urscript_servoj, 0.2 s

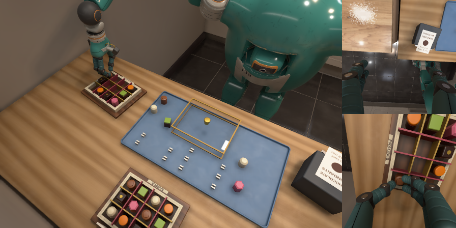R joints 86 117 -75 102 107 -71 -2, 404 -539 58, 1 0 -100, 99 14 1, 12, tips 0 -15 146, 12 14 147, -12 14 147. L joints 115 119 -53 110 -61 115 -62, 341 440 295, 0 0 -100, 0 -100 0, 126, tips 0 75 145, 12 -74 147, -12 -74 147. Torso joints 365. Base. Camera 816 25 614, -51 -32 -80, -52 85 -1
servoj([1.5039, 2.0371, -1.3110, 1.7851, 1.8720, -1.2375, -0.0263]) # right
rq_move(230) # right
set_thumb([0.000, -0.015, 0.146]) # right
set_index([0.012, 0.014, 0.147]) # right
set_middle([-0.012, 0.014, 0.147]) # right
servoj([2.0018, 2.0704, -0.9329, 1.9192, -1.0588, 2.0125, -1.0784]) # left
rq_move(0) # left
set_thumb([0.000, 0.075, 0.145]) # left
set_index([0.012, -0.074, 0.147]) # left
set_middle([-0.012, -0.074, 0.147]) # left
set_torso([0.365])
set_base([0.000, 0.000, 0.0000])

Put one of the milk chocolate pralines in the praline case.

servoj([1.4896, 2.0386, -1.2986, 1.7853, 1.8744, -1.2360, 0.1698]) # right
rq_move(231) # right
set_thumb([0.000, -0.015, 0.145]) # right
set_index([0.012, 0.013, 0.146]) # right
set_base([0.000, 0.000, -0.0001])
